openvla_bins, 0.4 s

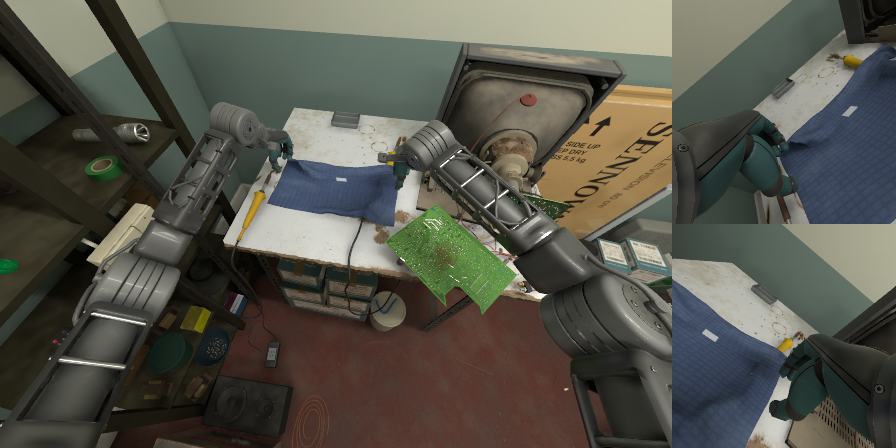R 175 -128 680, 1 55 84, 12 -83 54, 41, tips 15 19 124, 21 75 125, 4 75 125, -12 75 122. L -158 -183 715, 1 53 85, -36 79 -49, 40, tips 15 -19 124, 21 -74 125, 4 -74 125, -13 -75 122. Base. Head 8 55. Camera 1321, 0 -57 -82

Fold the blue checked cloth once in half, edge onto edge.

127 129 127 125 127 128 109 128 128 128 128 128 128 128 128 128 128 128 128 128 130 127 125 128 128 107 128 128 128 128 128 128 128 128 128 128 128 128 128 128 128 128 128
